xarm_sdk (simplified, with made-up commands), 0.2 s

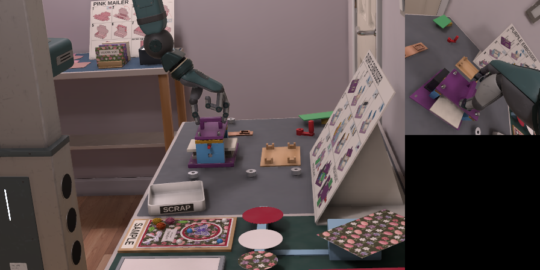R 90 -471 109, -3 -2 -100, 7 -100 2, 34, tips 16 13 125, 15 79 125, 7 45 63. Base. Camera -1553 -800 591, 93 20 -30, 19 -98 -8
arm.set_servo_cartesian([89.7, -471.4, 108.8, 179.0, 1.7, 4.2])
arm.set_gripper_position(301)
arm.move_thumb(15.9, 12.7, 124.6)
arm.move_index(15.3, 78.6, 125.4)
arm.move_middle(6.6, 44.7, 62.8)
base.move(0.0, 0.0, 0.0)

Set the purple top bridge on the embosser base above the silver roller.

arm.set_servo_cartesian([89.9, -471.9, 109.4, 178.8, 1.7, 4.2])
arm.set_gripper_position(168)
arm.move_thumb(16.6, 35.6, 120.7)
arm.move_index(17.4, 56.9, 121.3)
arm.move_middle(6.6, 44.7, 62.7)
